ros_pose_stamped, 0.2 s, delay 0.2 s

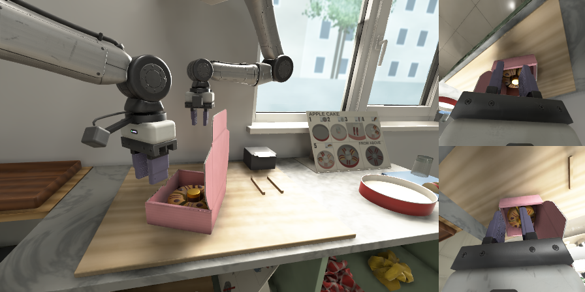R 114 -127 246, -1 -1 -100, -82 -58 1, 30. L -88 184 209, -2 -1 -100, 99 14 -2, 30. Base. Camera -425 363 378, 64 -71 -29, -74 -68 3
right_pose: {position: {x: 0.1137, y: -0.1272, z: 0.2459}, orientation: {x: 0.888, y: -0.460, z: -0.003, w: 0.005}}
right_gripper: {position: 0.0296}
left_pose: {position: {x: -0.0884, y: 0.1836, z: 0.2092}, orientation: {x: -0.655, y: -0.756, z: 0.008, w: 0.004}}
left_gripper: {position: 0.0304}
base: {forward: 0.0000, left: 0.0000, turn_left: 0.000}

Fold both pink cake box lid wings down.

right_pose: {position: {x: 0.0312, y: -0.1783, z: 0.2388}, orientation: {x: 0.874, y: -0.485, z: -0.008, w: 0.014}}
left_pose: {position: {x: -0.1612, y: 0.1348, z: 0.2338}, orientation: {x: -0.507, y: -0.862, z: 0.014, w: 0.008}}
base: {forward: -0.0001, left: -0.0001, turn_left: 0.000}
